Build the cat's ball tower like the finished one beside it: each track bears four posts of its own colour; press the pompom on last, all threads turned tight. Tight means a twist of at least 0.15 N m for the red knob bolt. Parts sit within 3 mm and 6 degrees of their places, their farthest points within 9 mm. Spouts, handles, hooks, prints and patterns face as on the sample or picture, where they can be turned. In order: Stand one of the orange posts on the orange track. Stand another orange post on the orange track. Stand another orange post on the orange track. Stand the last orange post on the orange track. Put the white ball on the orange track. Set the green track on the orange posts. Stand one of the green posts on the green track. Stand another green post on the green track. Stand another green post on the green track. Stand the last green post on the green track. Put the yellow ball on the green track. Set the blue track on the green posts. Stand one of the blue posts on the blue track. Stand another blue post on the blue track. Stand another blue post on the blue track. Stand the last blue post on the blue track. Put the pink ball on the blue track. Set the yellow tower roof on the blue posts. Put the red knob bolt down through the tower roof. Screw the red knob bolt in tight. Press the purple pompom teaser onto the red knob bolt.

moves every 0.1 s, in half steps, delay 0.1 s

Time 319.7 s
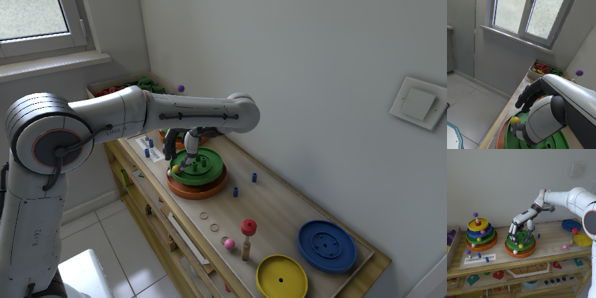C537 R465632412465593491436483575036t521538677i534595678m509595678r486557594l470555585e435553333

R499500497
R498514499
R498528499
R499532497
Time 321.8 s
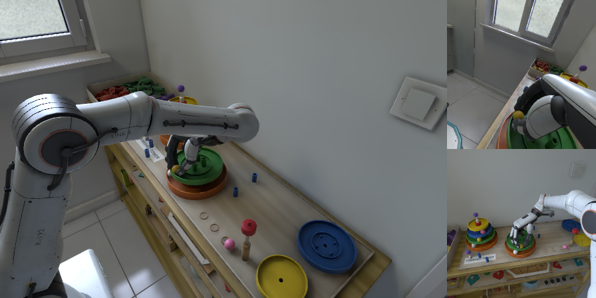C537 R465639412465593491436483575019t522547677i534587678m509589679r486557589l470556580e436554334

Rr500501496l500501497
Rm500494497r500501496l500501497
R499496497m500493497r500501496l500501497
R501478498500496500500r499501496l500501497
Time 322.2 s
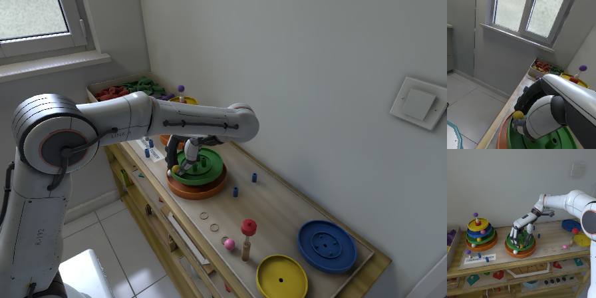C537 R465639412465593491436483575019t522547677i534587678m509589678r486558584l470558576e436554334

R502462496500492500500t500510497
R505472496500490500500t500511497r499502498l500501498
R507494495500490500500i499495498m499493497
R505502496499492502500m499492497r500502499
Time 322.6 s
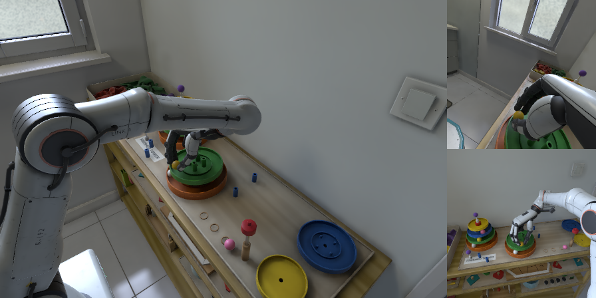C537 R466634411465593490432483571019t522547677i534587678m509589678r486559580l469559573e437555335

Rr500502499
Rt501512497
hold
R501500498t501511497i500497499m500493497
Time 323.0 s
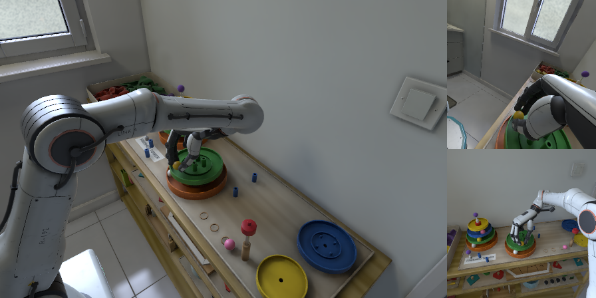C537 R467634411465593488430482569019t522547677i533586678m508588678r486561579l469559572e438555336

R501506498t501509498m500494498
R500512496t500507498i500498500m500495498r500500501l500500501
R497516496r500499502l501499502
R499516497t500506498i499499500r500499503l501499503
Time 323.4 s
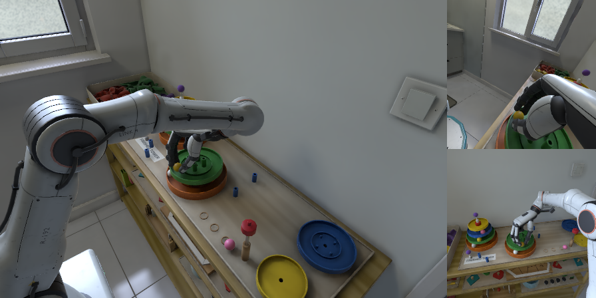C537 R467637411465593488430482569019t522547677i534586678m508588678r486561581l469559573e439556337

R499510497501500498500r500499503l501499503
R499506497t500505499m500496499r500499503l501499503
Rr500499503
Ri500499500l501499502
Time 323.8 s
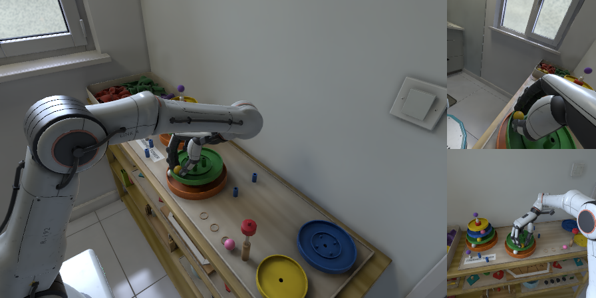C537 R467639411466593488430483569020t522546677i533586678m508589679r486559585l470557577e439556337

Rr500499502
Rl500500502
Rt500504499m500497499l500500501
Rt500501500i500500499m500499500l500500499
Rt500499500i500501500m500501500r500501499
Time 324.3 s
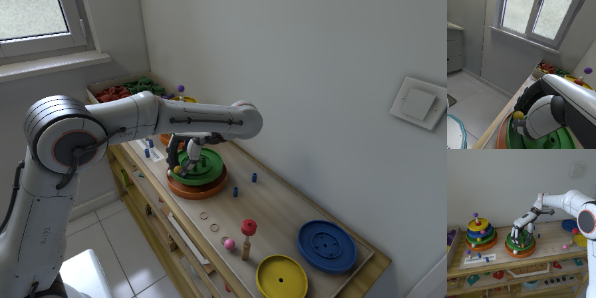C537 R467639411466593488430483569020t522546677i534587678m508589679r486558587l469557579e439556337

Rt500499500i500502500m500501500
Rt500498500i500502501m500502500
Rt500498500i500503500m500503500
Rt500494500i500505500m500505500r500499501l501500501
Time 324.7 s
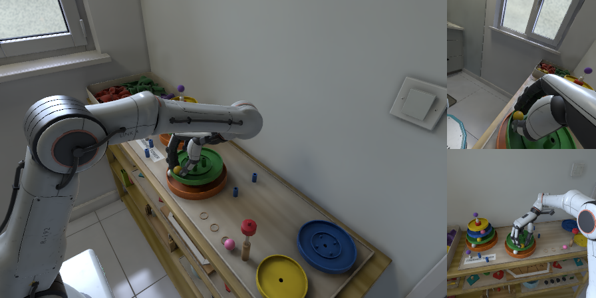C537 R467639411466593488430483569024t521544678i534589679m509591679r486559586l469557578e439556337

Rt500495499m500503499r500500503l500500502
Rm500501499r500500503l500500504
Rr499500503l500500504
Rr499500503
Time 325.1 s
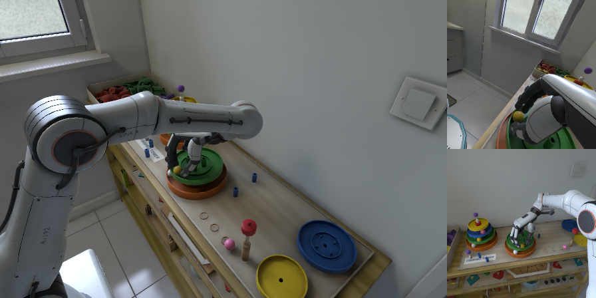C537 R467639411466593488430483569033t521539677i534593678m509594678r486559589l469557581e439556337

Rr500500503l501500502
R499496497r500499502
R499486497m500499500r500499502l501499501
R499476497l500499501
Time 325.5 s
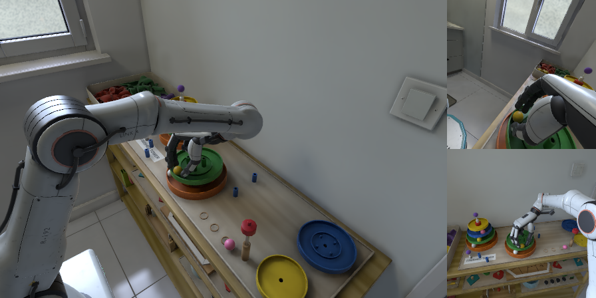C537 R467638411466593488430483569033t521539677i534593678m509594678r486558592l470556583e439556336

R498468499r500499501
R498466499
R499476497
hold
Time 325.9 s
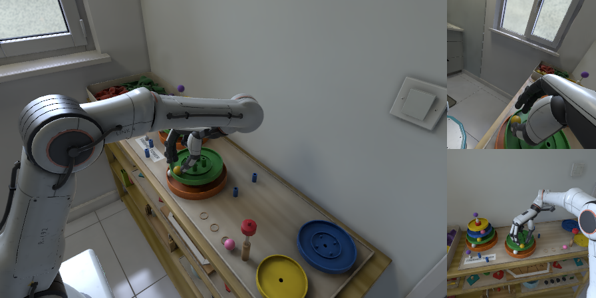C537 R467632411466593489430483569033t521539677i534593678m508593678r486557594l469555584e437555335

hold
hold
R506480494t500501500i500499500
R518464487499502497500
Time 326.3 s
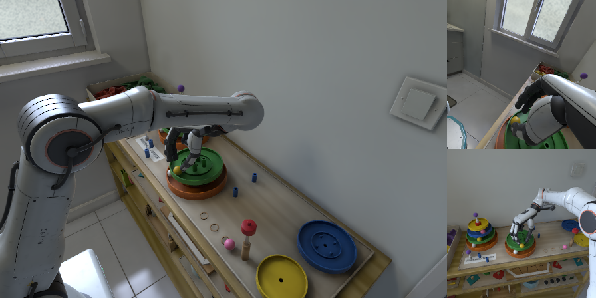C537 R467630411466593488430483569033t521539677i534593678m508593678r486557594l469555584e438555335

R546470470500508496500
R571490456499512493500
R585506448500514491500
R591514444500514491500
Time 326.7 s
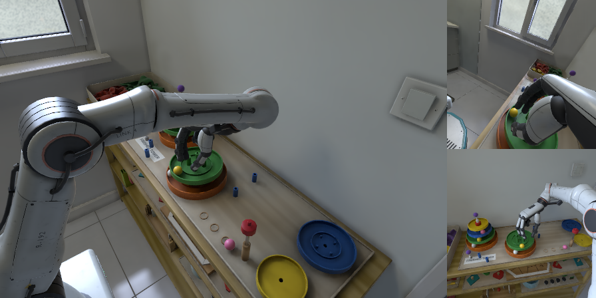C537 R481627403469595491435486575031t521540677i534592678m508593678r486557594l469555584e440555332

R591516444500514491500
R592518443499514488500
R588516445499514488500
R589516443499514488500
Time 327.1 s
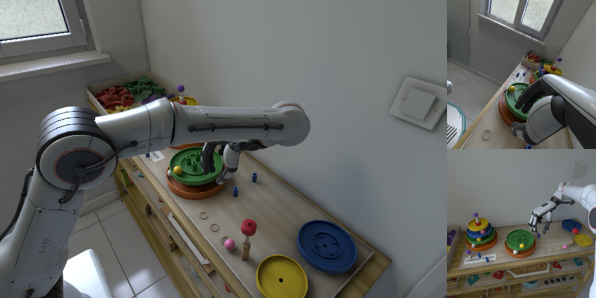C537 R501631391475597495443490581031t521540677i534592678m508593678r486557594l469555584e448558329

R588516445499514488500
R587516447499514488500
R588516445499514488500
R588516445499514488500
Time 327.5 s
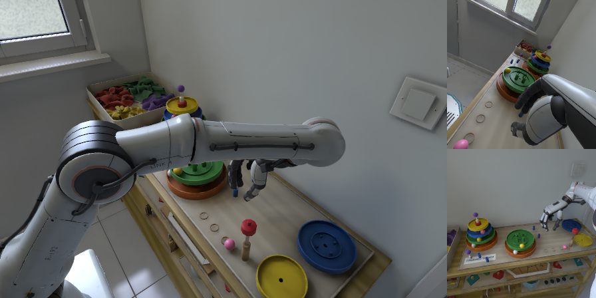C537 R521635380481598497451493587031t521540677i534592678m508593678r486557594l469555584e456562325

R591516444500516487500
R590518446500516487500
R587516447499514488500
R587516447499514488500
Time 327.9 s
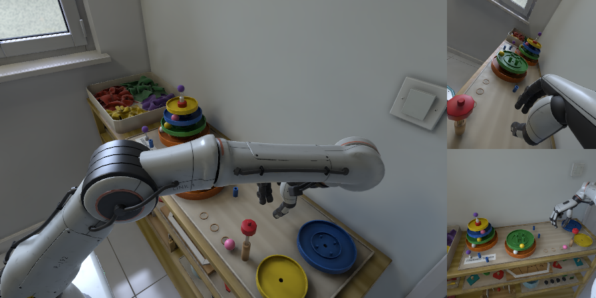C537 R541638368488599499461496592031t521540677i534592678m508593678r486557594l469555584e465569321

R590516446500514487500
R589516448500514487500
R586518451499514488500
R579518454499514488500
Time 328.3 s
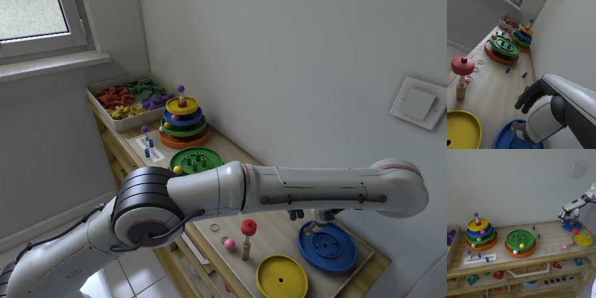C537 R558642359494600500470498595031t521540677i534592678m508593678r486557594l469555584e473576318

R559520466501510489500
R540518476500508491500
R520512488
R506502497
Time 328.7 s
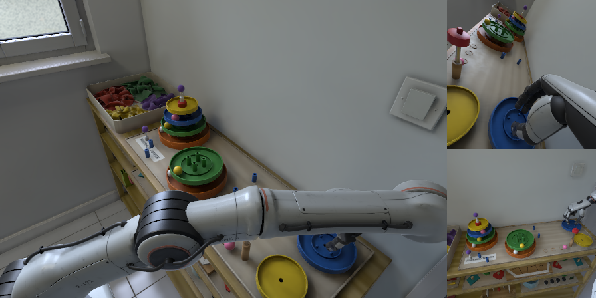C537 R571646351499600500477499597031t521540677i534592678m508593678r486557594l469555584e481586314

hold
hold
hold
hold
R498498504
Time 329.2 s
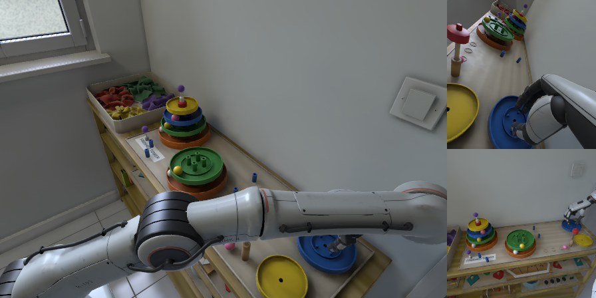C537 R571646352500600500477500597031t521540677i534592678m508593678r486557594l469555584e480586314

hold
R497498501
hold
hold
Ri500501500
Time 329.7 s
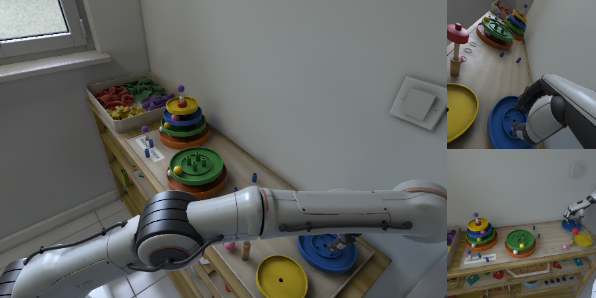C537 R571646352500600500477500597031t521540677i534592678m508593678r486557594l469555584e480586314

Rt500489502i501516500m501506500r500500502
Rt499464502i501547495m500525500r499504520l501499509
Rt499431489i499570482m499564488r495537556l499511543
Rt497428476i497567472m497576475r494593557l492560562
Rt501452476i495538479m497558472r498619520l483613527
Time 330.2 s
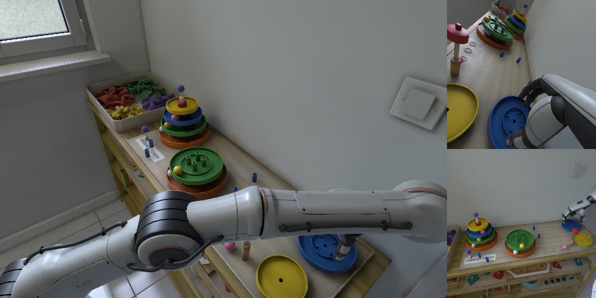C537 R571646352500600500477500597136t521484674i534655667m508643672r483578641l469559618e480586314

Rt499477483i497515489l484605483
Rt502491492i499507494m499509493l494556467
Rt501497496r501509494l502515484
Rt501498497r500504498l503504494
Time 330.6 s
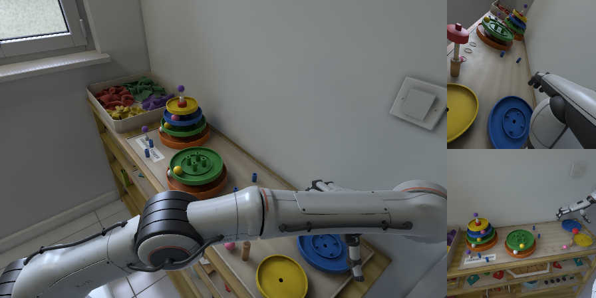C537 R571646352500600500477500597136t520449652i530682650m506684649r482682645l453675621e480586314

Rt500502500i500496504m500497504r500499503l502500501
R496502498t500510505i500490510m500491509r500491510l503494508
R496506498t500511511i500488512m500487512r500487512l503491511
R496512498t500513511i500488511m500487511r500487512l503491510
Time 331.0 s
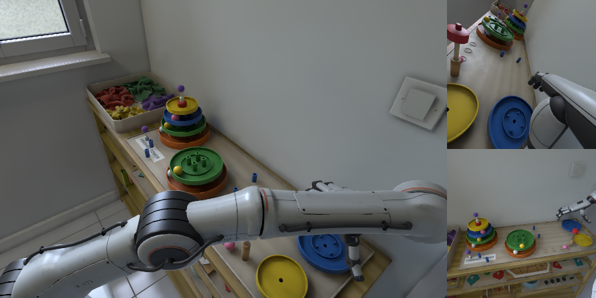C537 R571647352500600500477500597136t521451652i530680653m506681653r482682648l457676620e480585314

R497518501t500511509i500488511m500488511r500488510l502490510
R497524501t500510506i500488510m500489510r500489509l501491509
R497526501m500489508r500490508l500490509
R498522499t500503502i500493504m500494504r500495504l500495504
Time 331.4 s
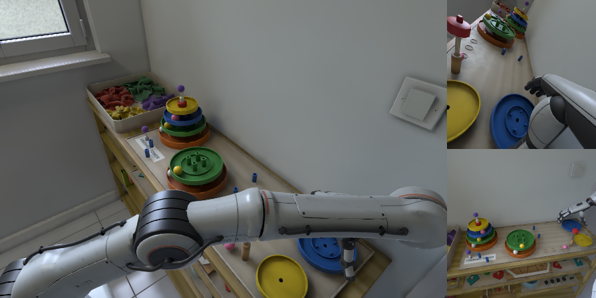C537 R570652352500600500477500597136t521468666i530662669m506663670r482663664l460662635e480585314

R498516499t500502501m500497502r500496502l500495503
Rt500502501
Rt500505502r500499501
R498498499t500501500i500498501m500498500
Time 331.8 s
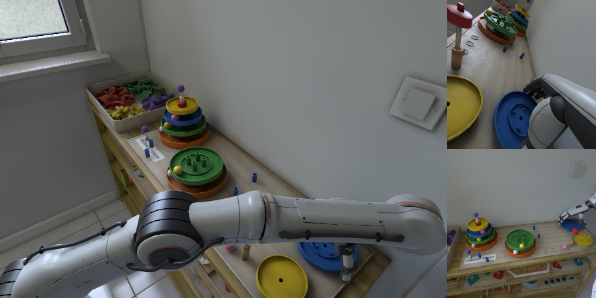C537 R570655352500600500477500597136t521472668i530657672m506658673r483658668l461651643e480585314

Rt500506501i500494502m500496501
Rt500501501i500501500m500501500
R497498501t500505502i500499500m500499500r500497502l499500500
Rt500498500i500501500m500498501r500496502l499495503
